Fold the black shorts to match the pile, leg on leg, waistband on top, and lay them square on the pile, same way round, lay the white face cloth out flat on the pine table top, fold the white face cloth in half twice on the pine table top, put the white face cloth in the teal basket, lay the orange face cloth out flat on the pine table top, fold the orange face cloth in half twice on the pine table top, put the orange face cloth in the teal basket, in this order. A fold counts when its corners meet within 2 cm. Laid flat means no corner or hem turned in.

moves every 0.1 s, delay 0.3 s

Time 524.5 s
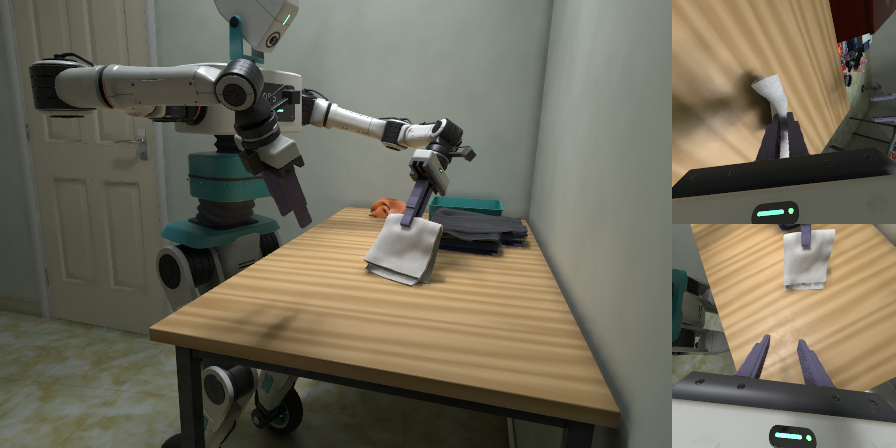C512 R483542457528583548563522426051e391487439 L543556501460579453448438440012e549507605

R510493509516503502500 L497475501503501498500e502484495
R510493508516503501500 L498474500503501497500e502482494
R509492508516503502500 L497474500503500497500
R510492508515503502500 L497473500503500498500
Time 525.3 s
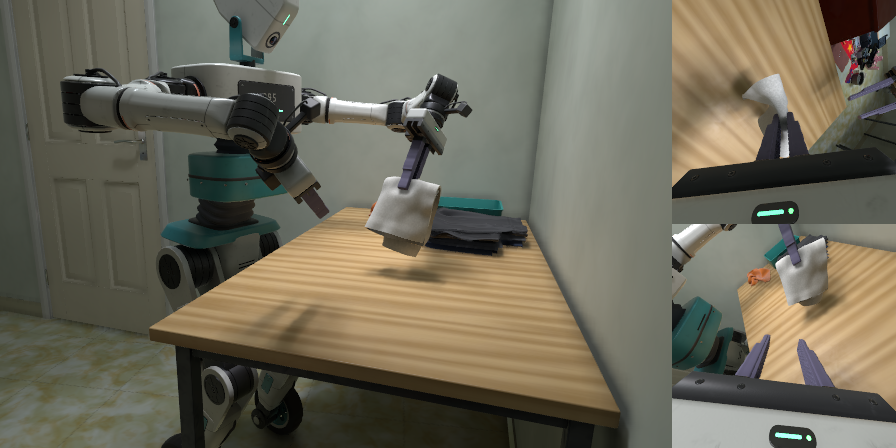C512 R492536464529553579555558440051e402493438 L540534502466585461444448436012e551493601

R510491508516503502500 L497473500503500497500
R510490507516503502500 L498473501
R510490508516503502500 L498472501502500498500
R509490507516503502500 L498470501503500498500
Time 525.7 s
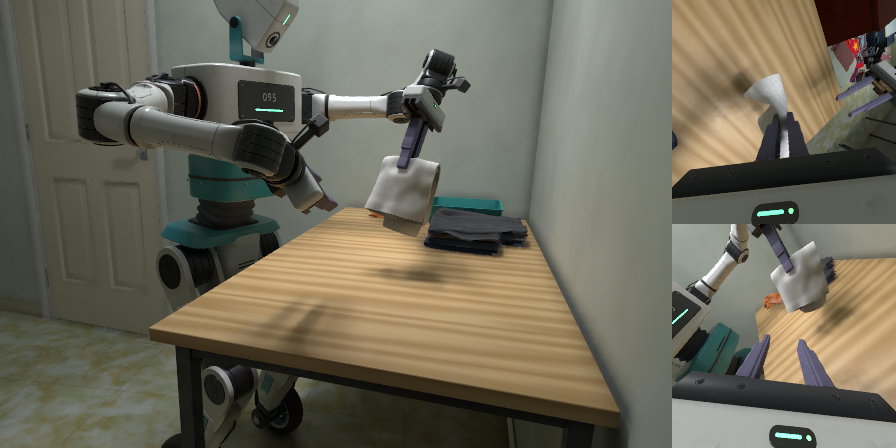C512 R496532467532533589551573454051e407497439 L539522502469588464443453433012e551486598

R509489506516503501500 L497468501503500498500e495478492
R509489505516503501500 L497468502502500498500e495477493
R509490506516503502500 L497468502502501498500e493477492
R509489507516503502500 L498468502502500498500
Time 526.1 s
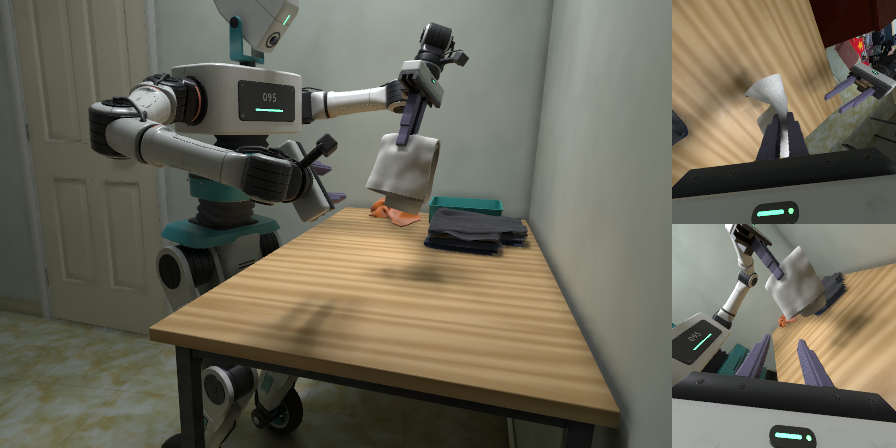C512 R501527470535512593547583471051e411503440 L538510502472590467441457432012e549478594

R510488506516503502500 L497469501502500498500
R510487507516503502500 L497470502502500498500
R510488507516503502500 L498472502503500498500
R510487507516503502500 L498474501503500498500
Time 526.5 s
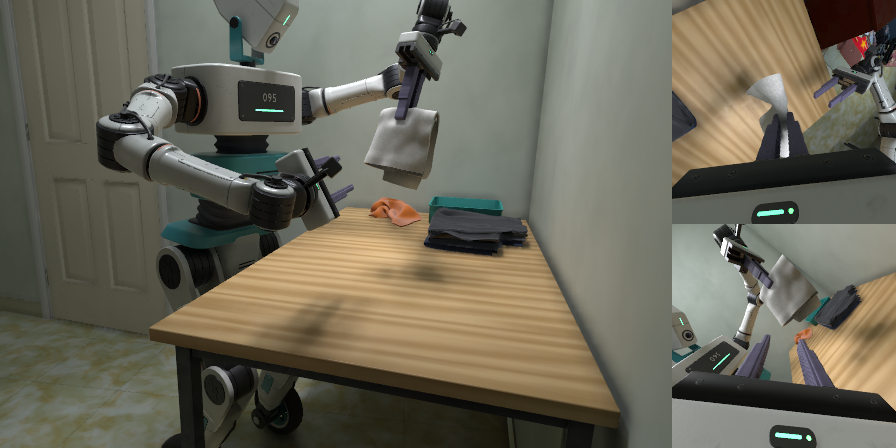C512 R505522472539490591544589490051e413508442 L537495503474592470440460431012e546468591

R511487508516503501500e501509504 L498478500502500498500
R512487509516503502500 L499482501502500498500
R512487511516503502500 L500487501502500498500
R512487511516503502500 L500490500
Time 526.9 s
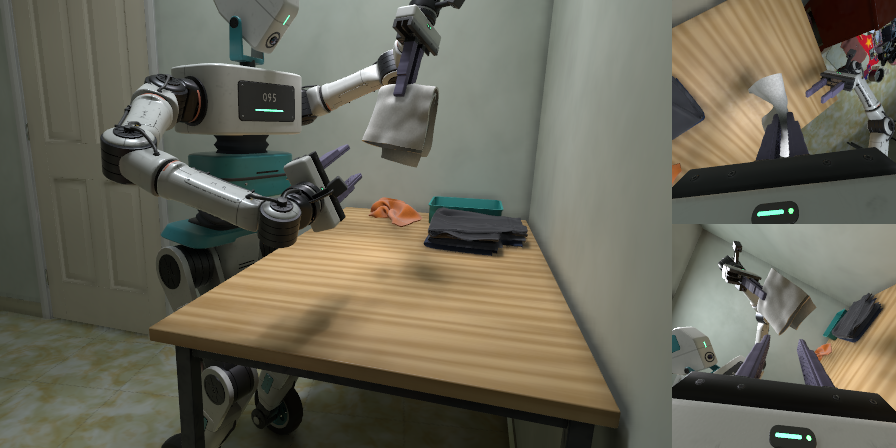C512 R509517476544470585542590510051e413514444 L536484504477594473439465429012e542460586

R514487512516503502500 L500492500501500499500
R515487514515503502500 L500494500501500499500
R513488514513503501500 L500496500501500499500
R510490512510502501500
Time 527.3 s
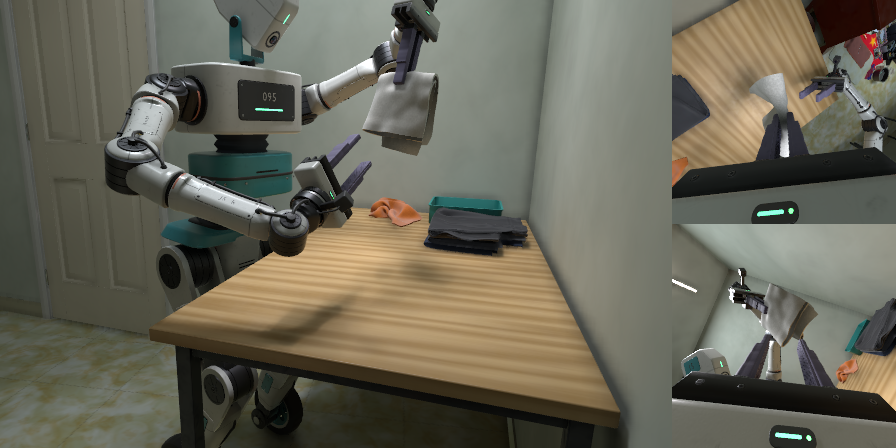C512 R515511480548452573541586530051e413518446 L536478504478595475438467429012e539455583

R507493509507501501500 L500499500
R505495506505501501500
hold
R501499501
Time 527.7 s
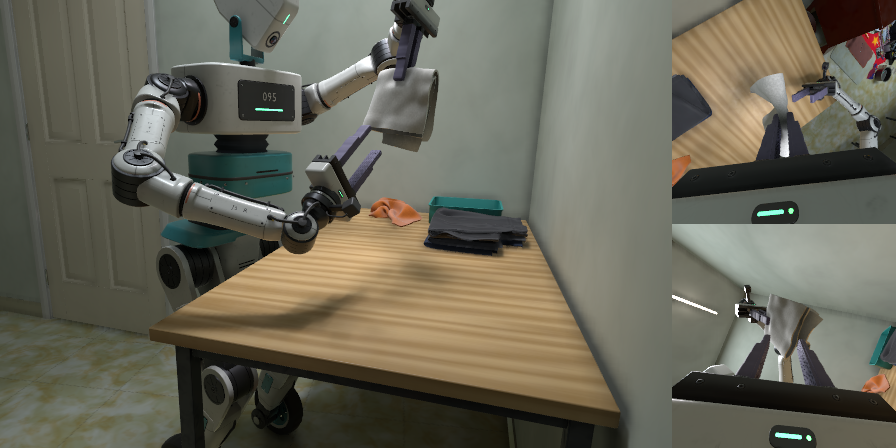C512 R520506486551440562540580544051e414524448 L536477504479595476438469428012e537454581

hold
R500500500
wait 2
R501500502501500499500
R503500504503501499497
R505500507504502498500
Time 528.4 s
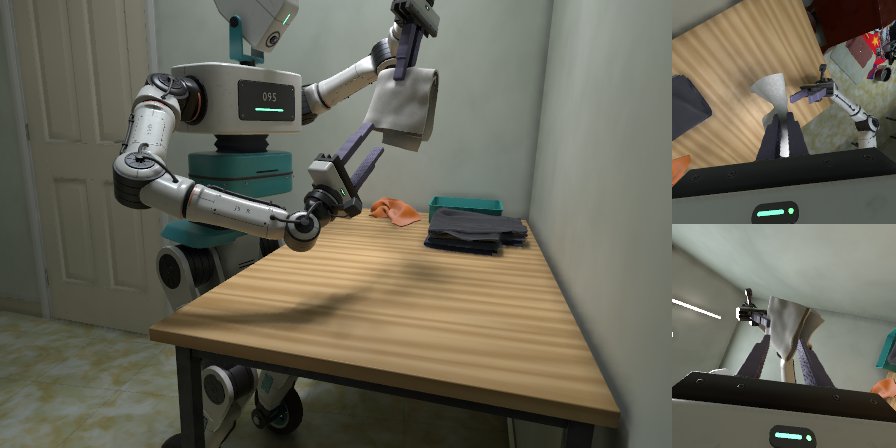C512 R521505487552439560540579546051e414525449 L536476504479595476438469428012e537454581

R506500509505502498500
R507500510506502497500
R508500512506502497500
R509499511506501498500e512509509
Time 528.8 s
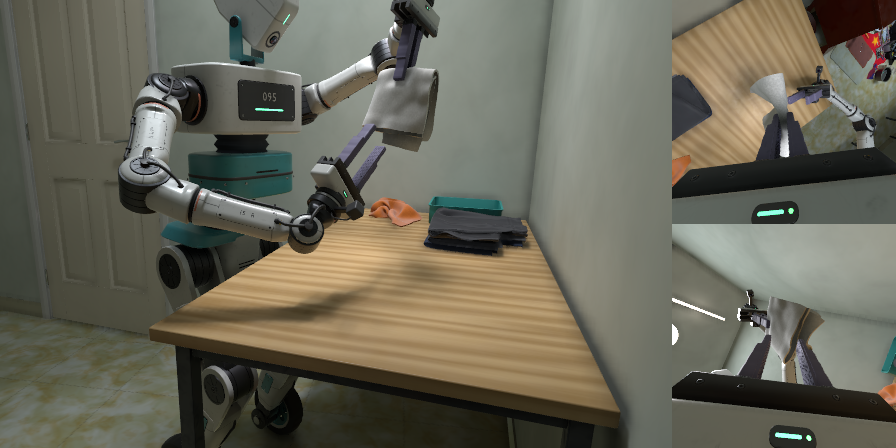C512 R523505489551435556543576549048e416527451 L536476504479595476438469428012e537454581

R509498510505501498497e511506508
R508496510503501498500
R508494511503501499500
R508491509
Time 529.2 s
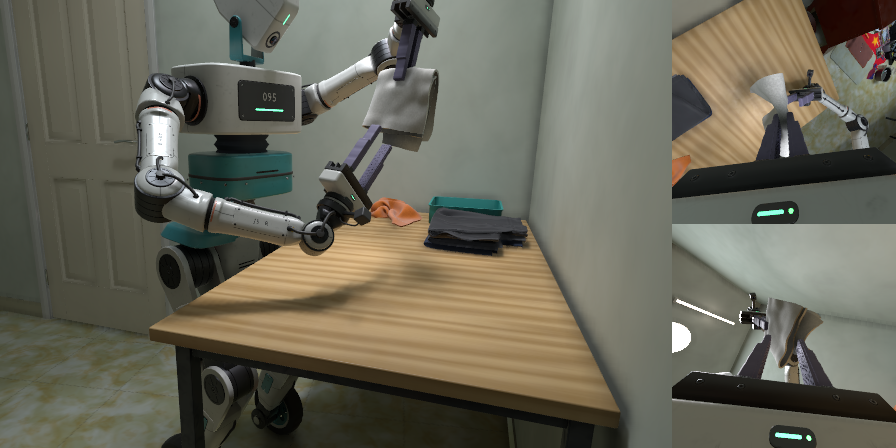C512 R526505494550428549547570555045e420532455 L536477504479595476438469428012e537454581

R507489508
R506488507
R506488507500500500497
R505488506
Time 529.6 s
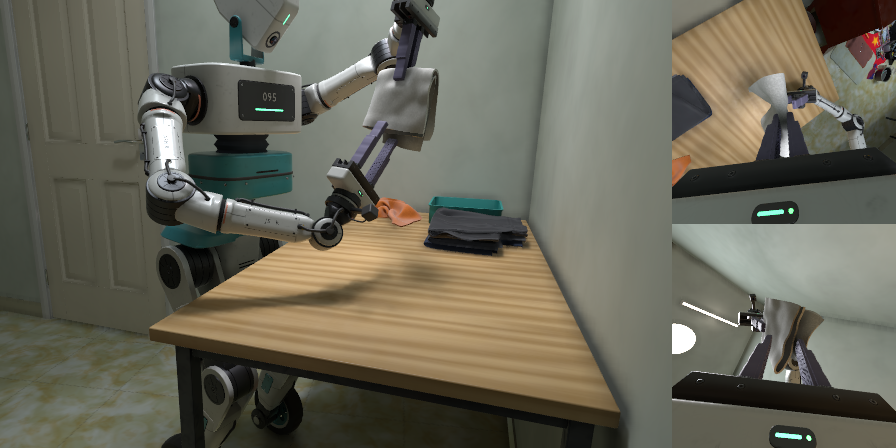C512 R530502498549426546548567556045e424534458 L536476504479595476438469428012e537454581

R504489506
R503492504
R502494502
R501496501
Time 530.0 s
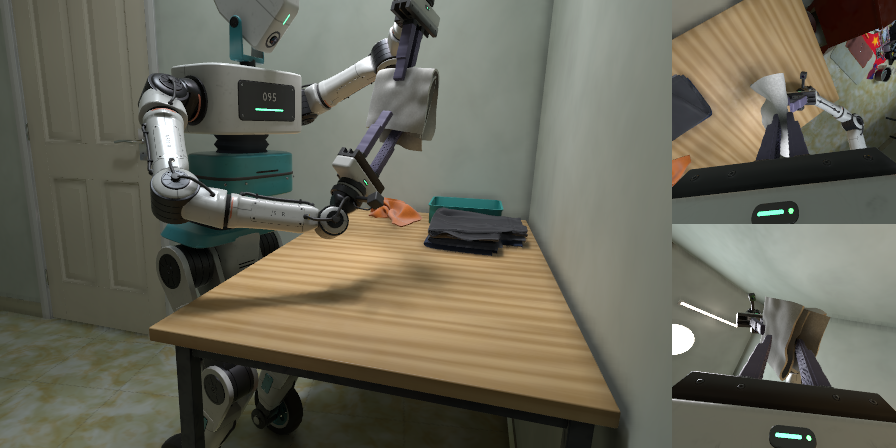C512 R532497501549426546548567556042e426533458 L536476504479595476438469428012e537454581

hold
hold
hold
hold
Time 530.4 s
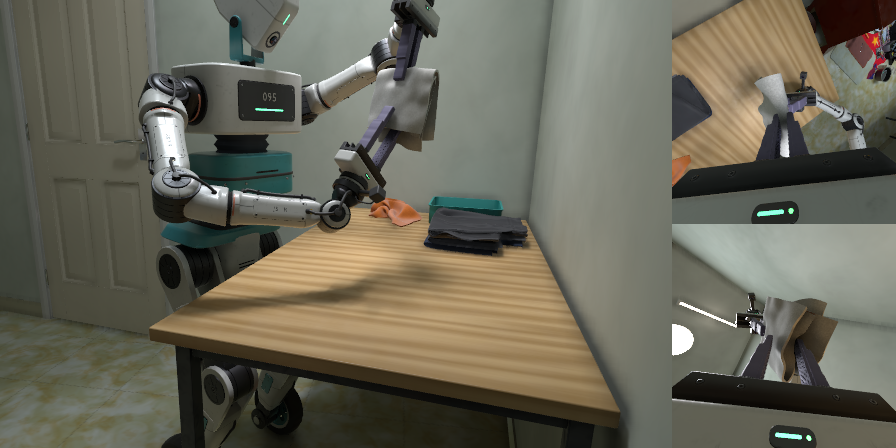C512 R533494502549426546548567556042e427533458 L536476504479595476438469428012e537454581

hold
hold
hold
hold
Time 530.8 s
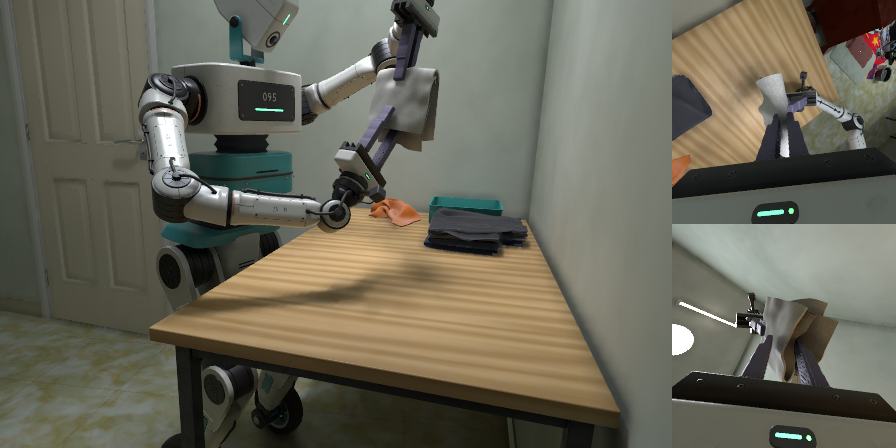C512 R533494502549426546548567556042e427533458 L536476504479595476438469428012e537454581

R500503500500500500503
R500505500500500500506
R500507500
R500509500500500500507
R501510501
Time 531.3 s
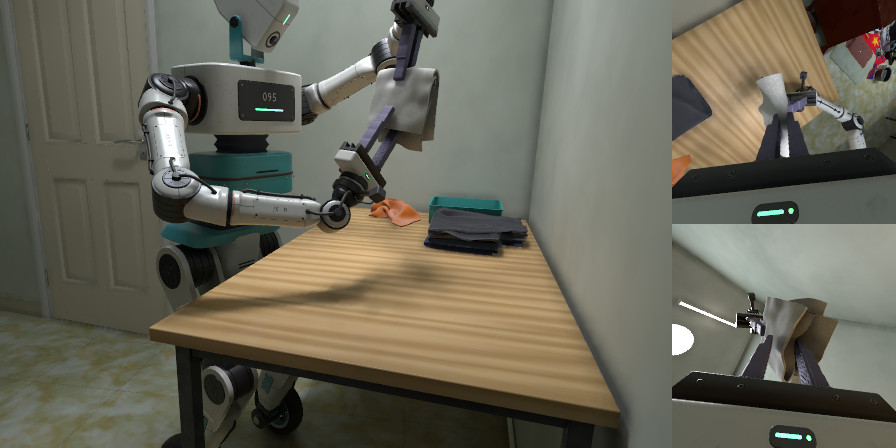C512 R533495502549426546548567556042e427533458 L536476504479595476438469428012e537454581

R501509502
R502504503
R504499504
R503494503
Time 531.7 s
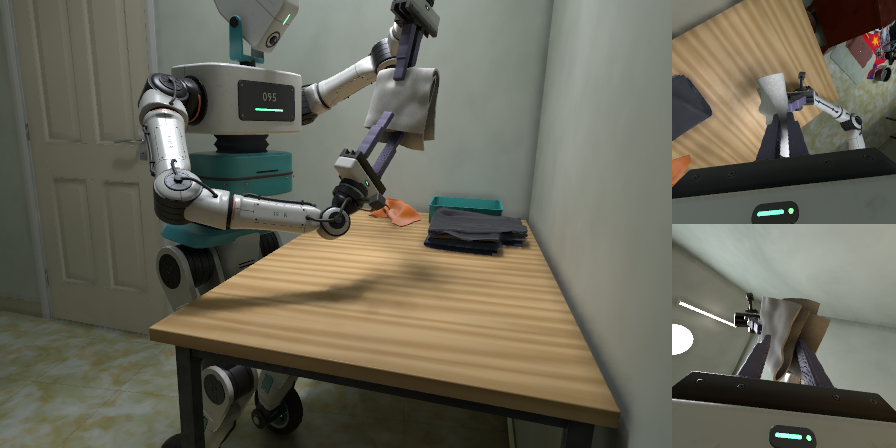C512 R533498502549426546548567556049e427534460 L536476504479595476438469428012e537454581

R501491501
R500490500
R500491500e500494495
R500492500
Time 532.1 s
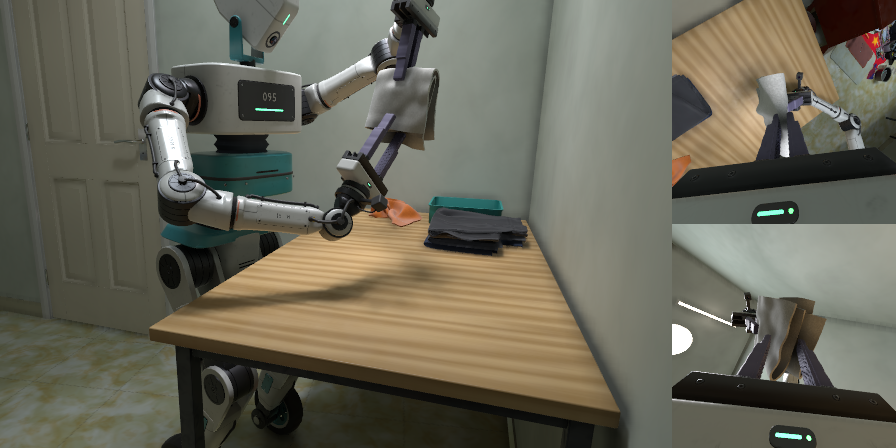C512 R534498503549426546548567556049e428535460 L536476504479595476438469428012e537454581

R500494499
hold
hold
hold
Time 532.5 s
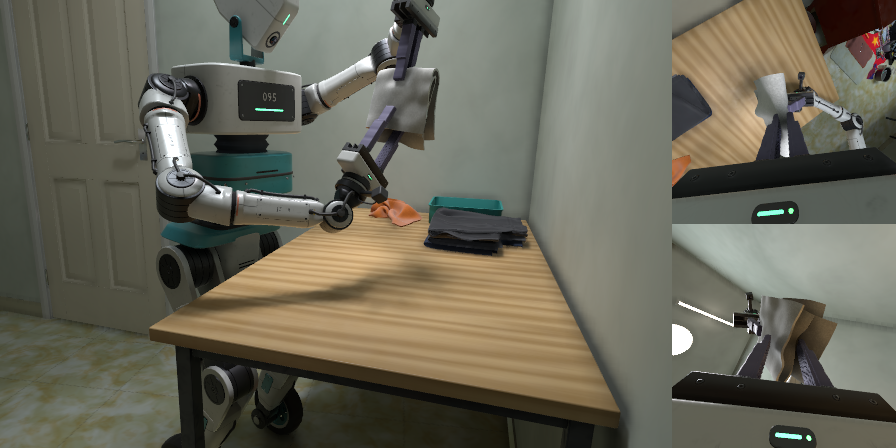C512 R534495503549426546548567556049e428533459 L536476504479595476438469428012e537454581

hold
hold
hold
R499502500500500500503
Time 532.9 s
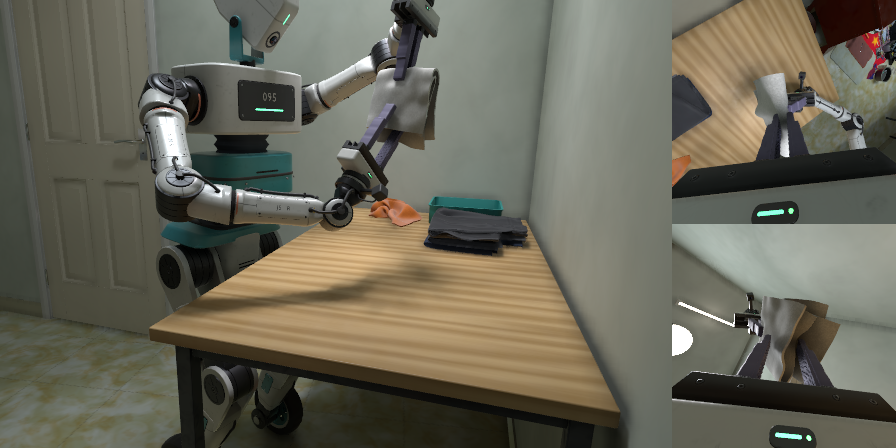C512 R534494503549426546548567556049e428532458 L536476504479595476438469428012e537454581

R498504499500500500505
R498506498
R498508497500500500503
R498509498
R499509498500500500503
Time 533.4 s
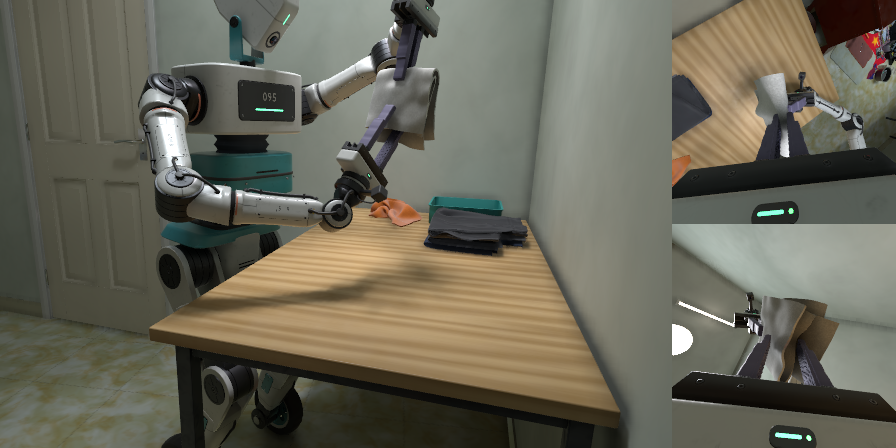C512 R534495503549426546548567556054e428533459 L536476504479595476438469428012e537454581

R499509499
R499509500500500500503
R500510500
R501509500
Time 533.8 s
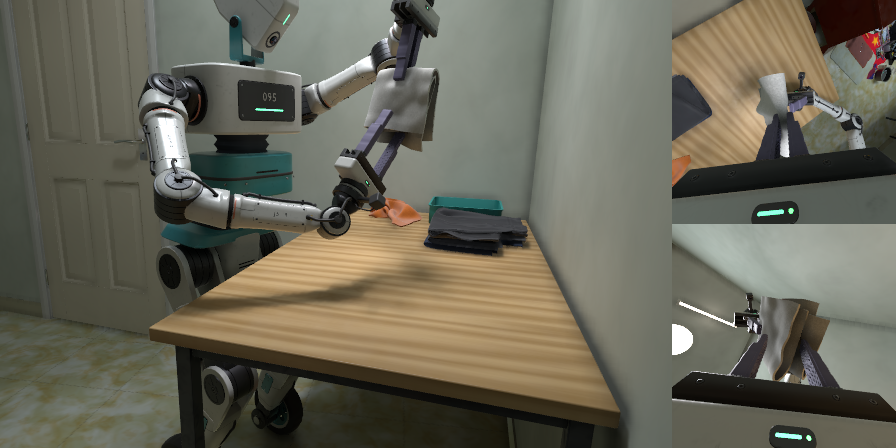C512 R533498502549426546548567556060e427534459 L536476504479595476438469428012e537454581

R502505503
R504501505500500500503
R505499506
R506497506
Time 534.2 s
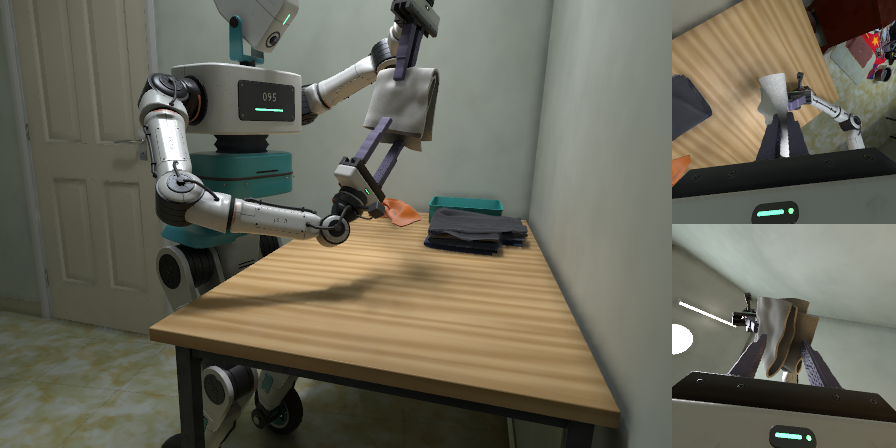C512 R533502502549426546548567556063e428535460 L536476504479595476438469428012e537454581

R504494505
R502492503
R501491502
R501491501
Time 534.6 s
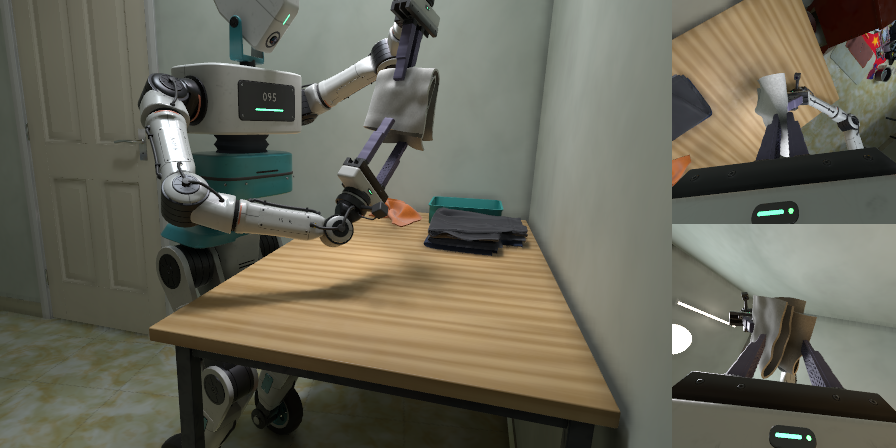C512 R535502504549426546548567556066e430536462 L536476504479595476438469428012e537454581

R501490500
R500490500
R499491499
R499491499
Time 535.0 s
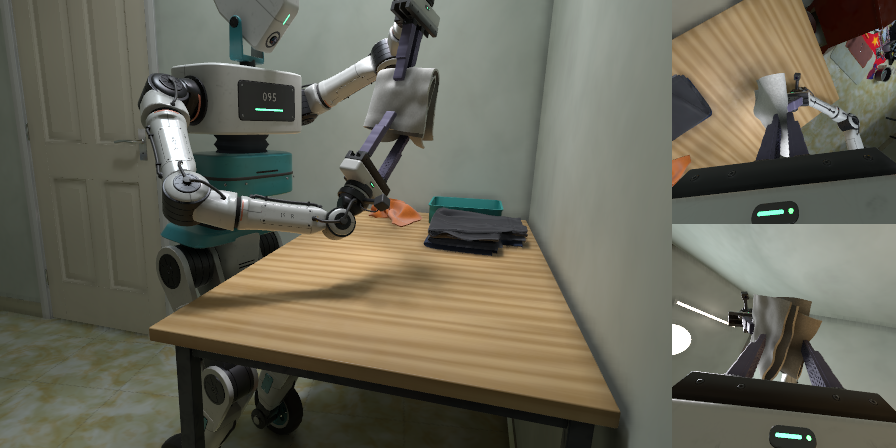C512 R536499505549426546548567556066e430535461 L536476504479595476438469428012e537454581

R500492499
R500494499
hold
hold
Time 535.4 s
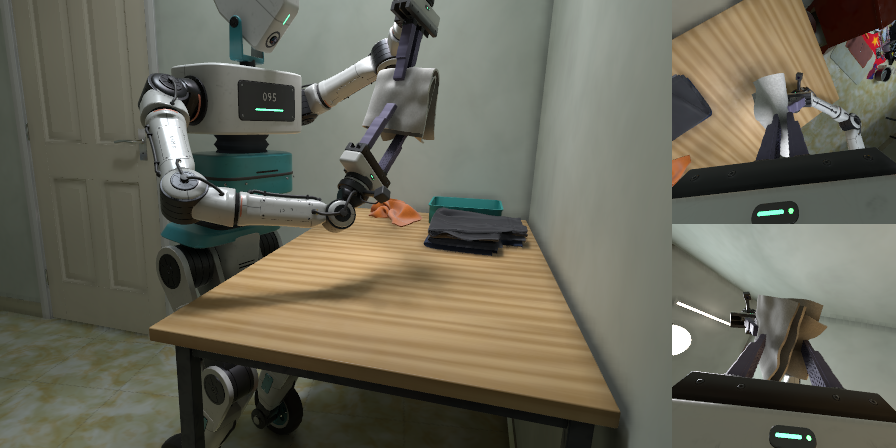C512 R536494505549426546548567556066e430534460 L536476504479595476438469428012e537454581

hold
hold
R500501501500500500490
R500502501500500500490
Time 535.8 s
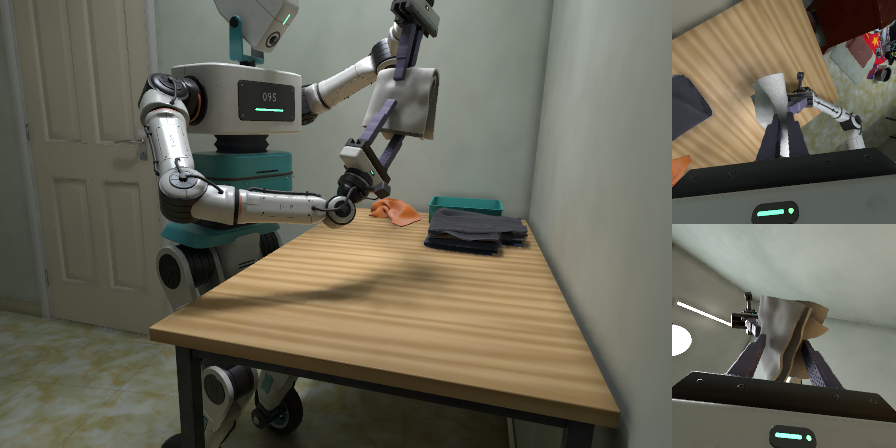C512 R536493505549426546548567556066e429533460 L536476504479595476438469428012e537454581

R500503501500500500490
R500503500500500500490
R501503500500500500490
R501502500500500500490
R500502501
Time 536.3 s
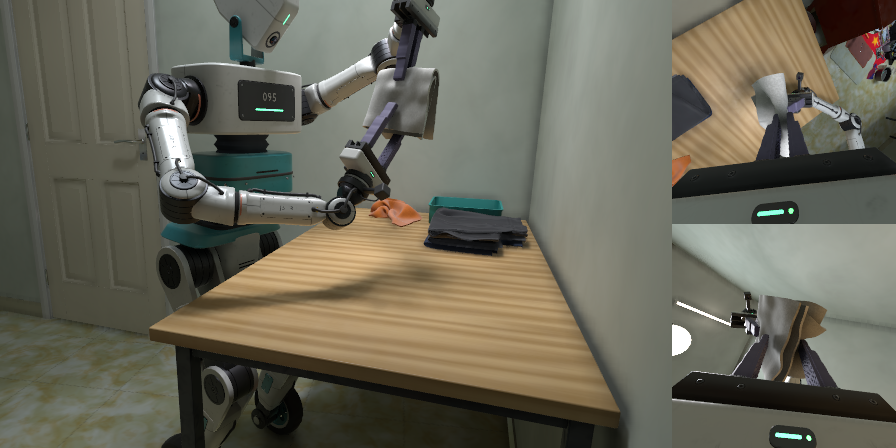C512 R536494505549426546548567556056e430534460 L536476504479595476438469428012e537454581

R500502501500500500490
R500503501500500500490
R501503500500500500490
R501503500500500500490
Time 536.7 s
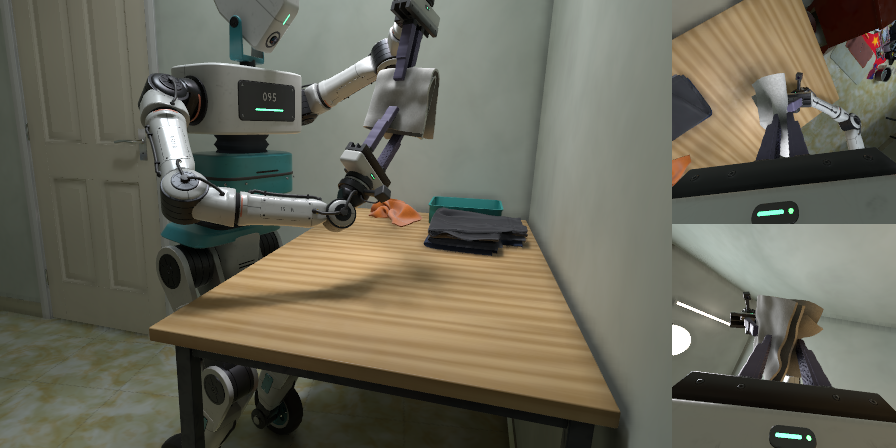C512 R536495505549426546548567556046e430534461 L536476504479595476438469428012e537454581

R501502500500500500490e502497499
R500503501500500500490
R500503501499500500490
R501505501499500500490
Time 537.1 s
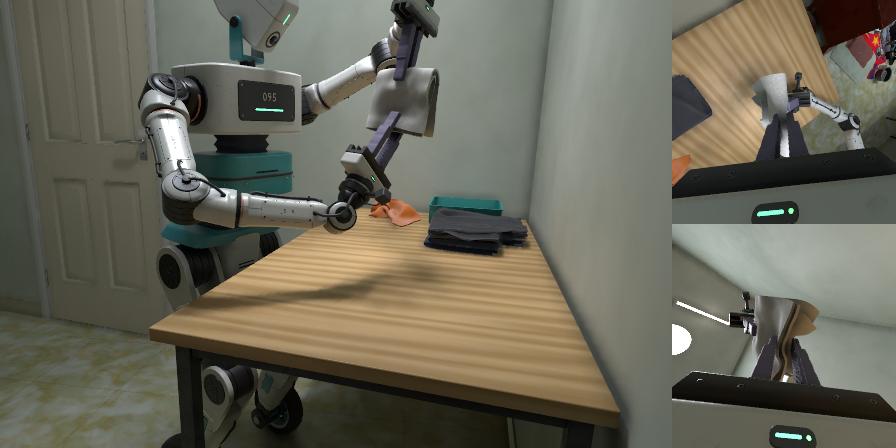C512 R536496506549426546549567556023e430534461 L536477504479595477438469428012e537454581

R501505501500500500492
R500505501500500501493
R500504501499500501493
R500504501499500501493
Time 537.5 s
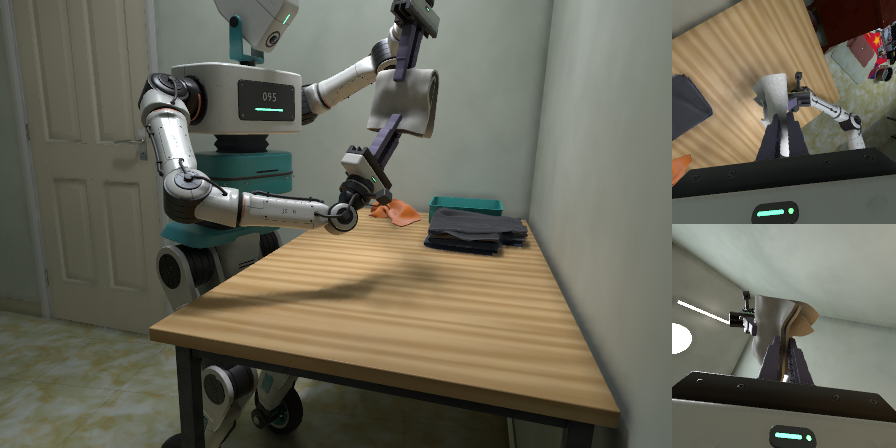C512 R537496506548425546549566556014e431534461 L536477504480595477438469428012e537454581

hold
R501505501
hold
hold
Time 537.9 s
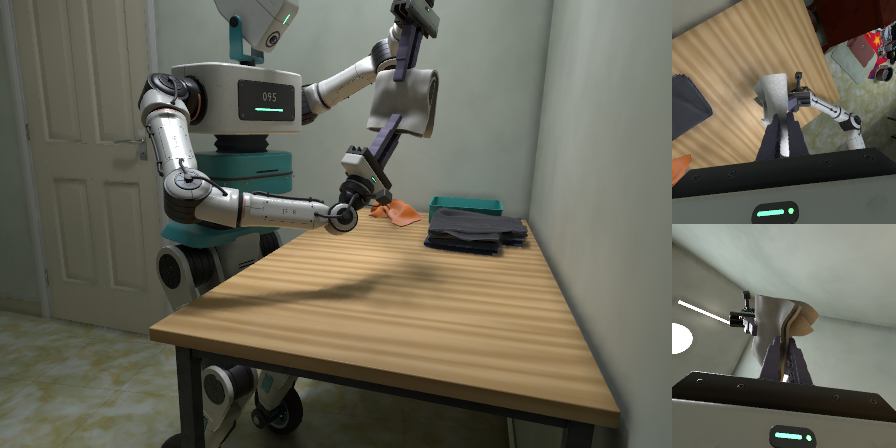C512 R536496506548425546549566557013e431534461 L536477504480595477438469428012e537454581

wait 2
R500504501498500502500 L501497500
R500503501497500503500 L502497501
R499502500495500504500 L502498503498500501500
R499501500493499505500 L503499504
R499499499492498506500 L505499505497500502500
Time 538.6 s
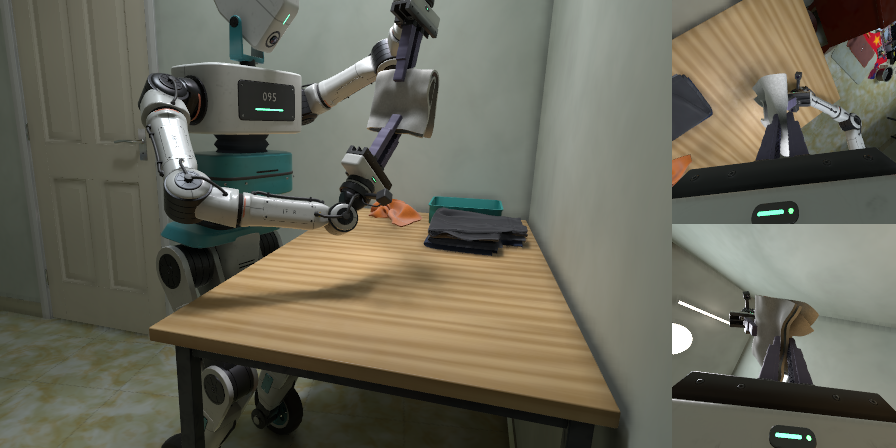C512 R537496505549426546549567556013e431534461 L536477504480595477438469428012e537454581

R498498498491498507500 L505500505497500503500
R498497498489498507500 L505502506497500503500
R497495497489498507500 L504502506498500502500
R497495496489498507500 L504502505498500502500
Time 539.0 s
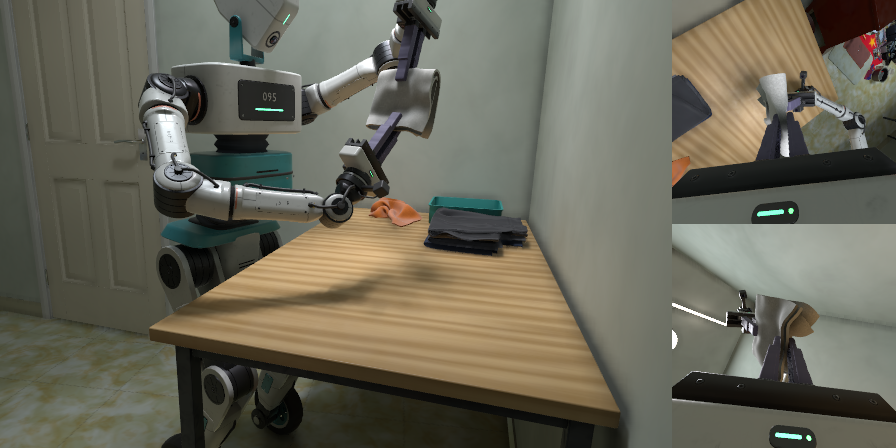C512 R536495505552433552544574551013e428529456 L537477505478594474438466429012e539455584

R497495496489498507500 L503503504497500503500
R497495496489499507500 L503504504497500503500
R497495497490499508500 L503504503497500503500
R496496496490499508500 L502504502497500503500
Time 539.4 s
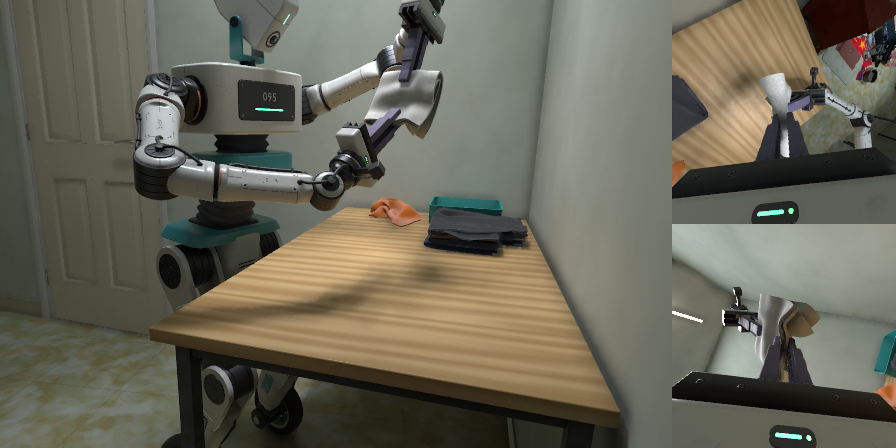C512 R535494504557448563534585540013e423520448 L539477508475592470440461430012e542458588

R496496495490500508500 L501505502497500503500
R495496495490500508500 L501506502496500503500
R495497496490500508500 L501507502496500503500
R496497495490500508500 L502507502496500503500
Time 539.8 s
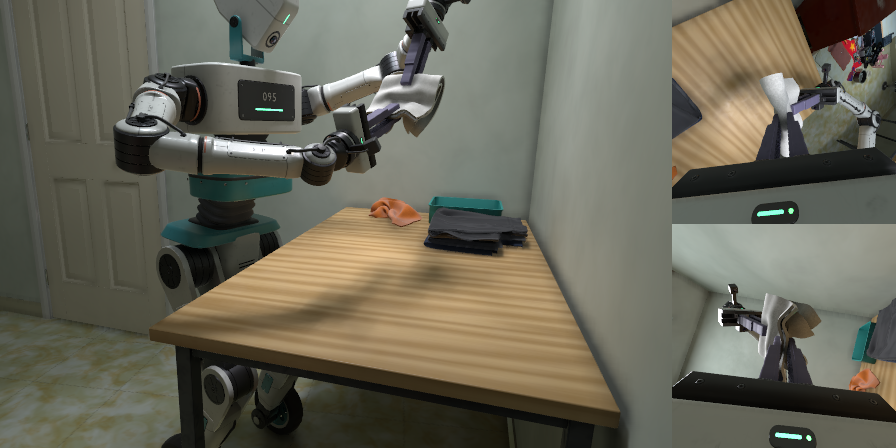C512 R533492502561464571523593527013e418508443 L541479509470589466442455432012e545461592

R496497495490499509500 L501508501496500504500
R496497495490500509500e493466497 L501508501496500504500e505509510
R495498495490500508500e493467497 L500509501496500503500e504509512
R495498495490500508500 L500508500496500503500
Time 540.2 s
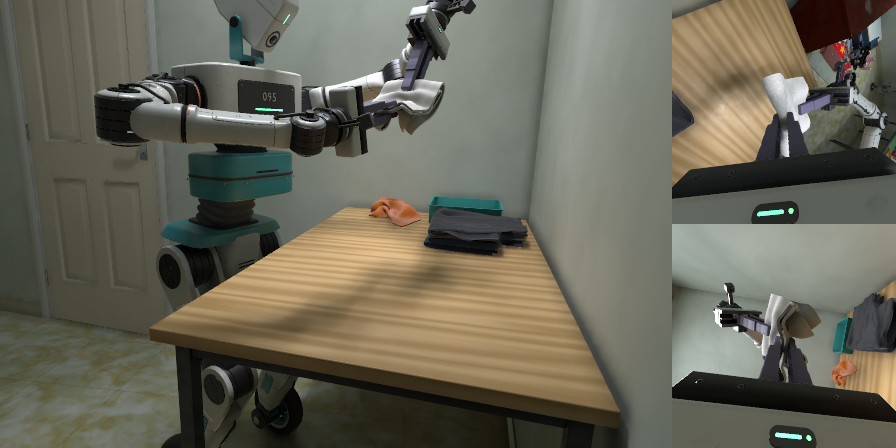C512 R531490500565482574512598513012e414496440 L541482510467586461444449435012e547466596

R496498496490499508500 L500508499496500503500
R497499496490500509500 L499507498496500503500
R497499497490500509500 L498508498496500503500
R497498497490500508500 L497508497496500504500
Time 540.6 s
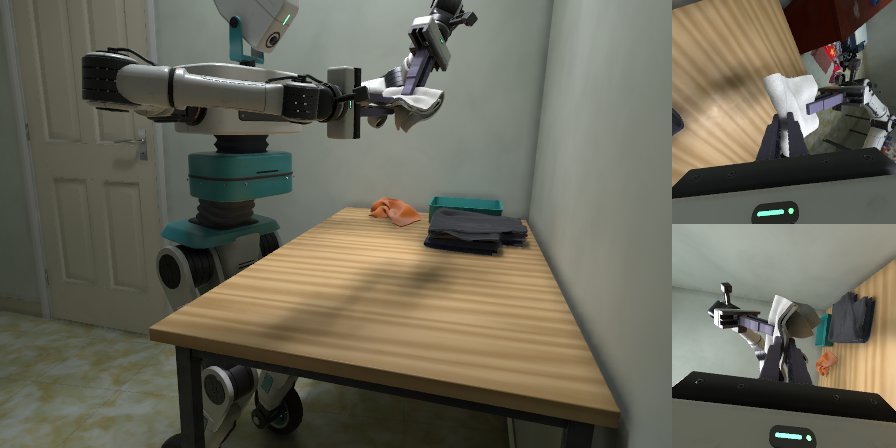C512 R529489498566501575499600499012e411483439 L541486510462582456447442438012e549471601

R497499496490500508500 L496509496497501504500
R497499496490500508500 L496508495497500503500
R497499496490500508500 L496508495496500503500
R497499497492500507500 L497507496
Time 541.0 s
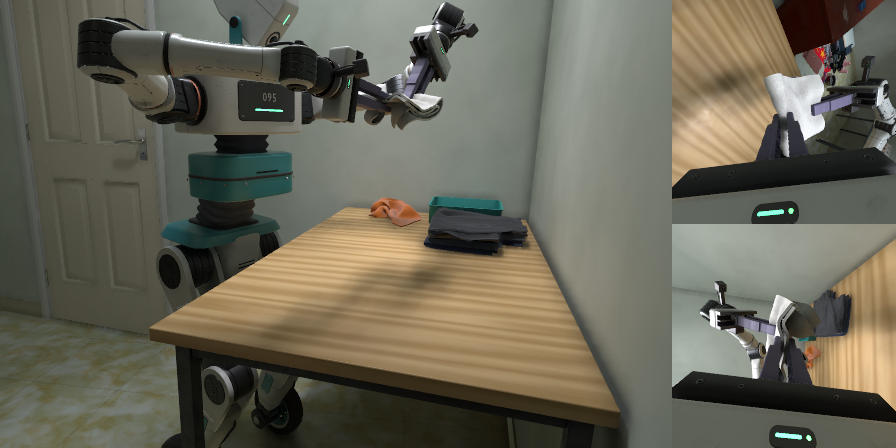C512 R528488496564520574487598485012e410471440 L540489509458577451450436442012e551476604

R499500498493500506500 L497506496498500502500
R499500498495500504500 L497505496498500502500
R499499499497500502500 L498503498
L500501499
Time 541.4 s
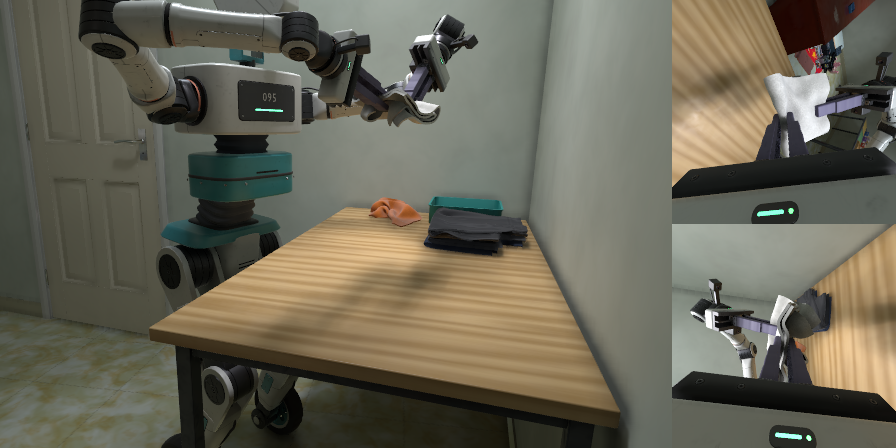C512 R527488495561536570476593473012e410461443 L539492507455573448452431445012e551480605

R499500500499500501500
L500501500
hold
hold
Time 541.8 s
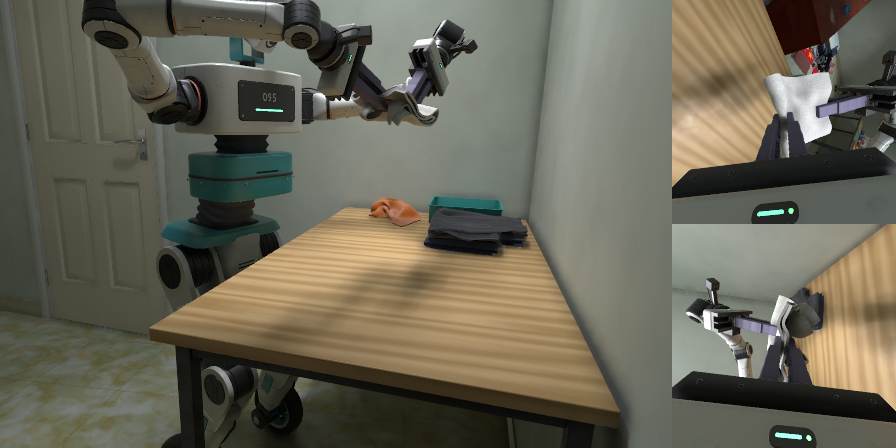C512 R526488494560542568473591468012e411458444 L538494506453571447454429447012e551482605

R500500500501500499500 L500499500499500501500
R500501500503500497500 L501498501498500501500
R500502499505500496500 L501497501497500502500
R499502499507500494500 L501496501496500503500
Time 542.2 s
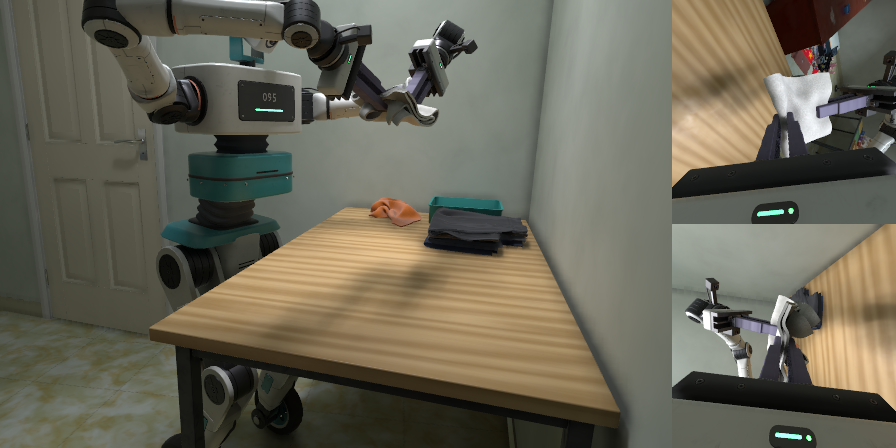C512 R526488494560542568472591468012e411458444 L538494506453571447454429447012e551482605

R499503499509500493500 L501496501495500504500
R500503499509499492500 L501495501495500505500
R500502500509499492500 L501496501495500505500
R500502499510500492500 L501496501495500504500
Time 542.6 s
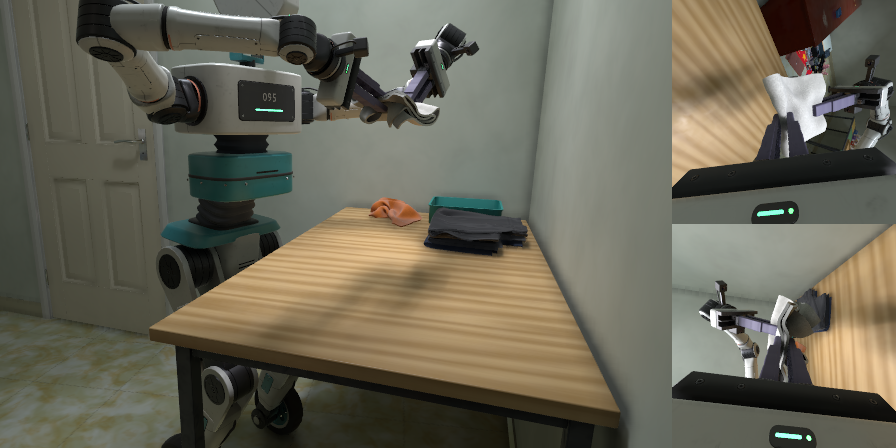C512 R526489494563532571479595476012e409464442 L538492506451566443457425450012e552484607

R499502499510500492500 L501495501495500504500
R499502499508500493500 L501495501495500504500
R500502500506500495500 L500497501496500503500
R500501500505500496510e498509499 L500498501498500502500
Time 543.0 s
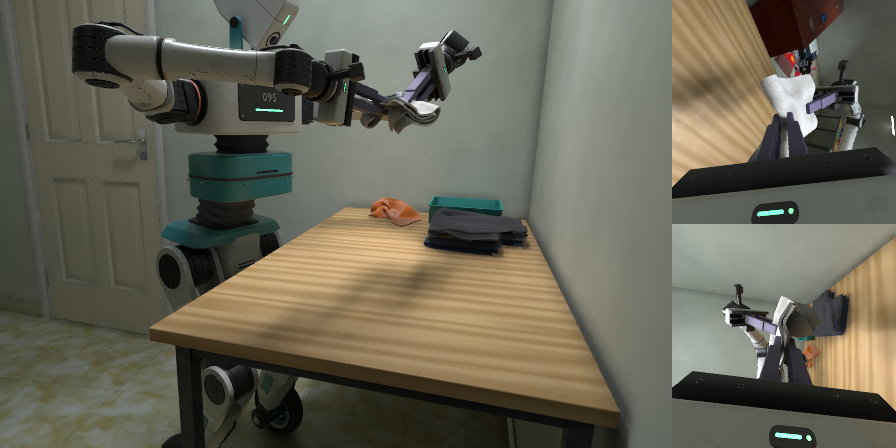C512 R526490494565515575490599489012e408474439 L539491507447558439462419456011e552487610

R499498500503500498508 L501499500499500501500
R499496500501500499516
R500496501
R500496501500500500517
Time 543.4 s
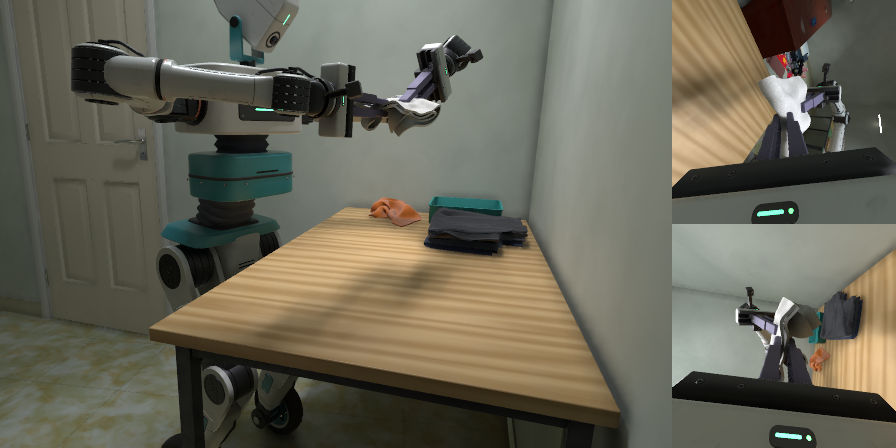C512 R526491493566504575497600497012e407481439 L539489507445553436465415460011e552489612

R500495500
R500496500
hold
hold
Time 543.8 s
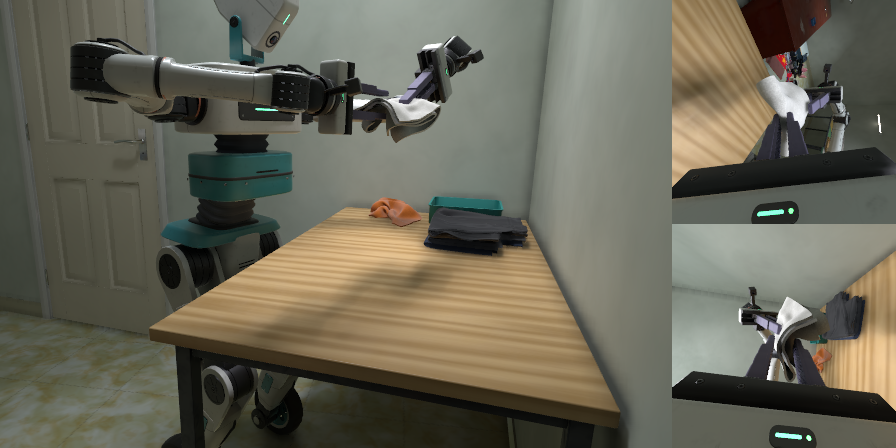C512 R526489494566504575498600497035e407481439 L539489507444553436465415460011e552489612

hold
hold
hold
hold
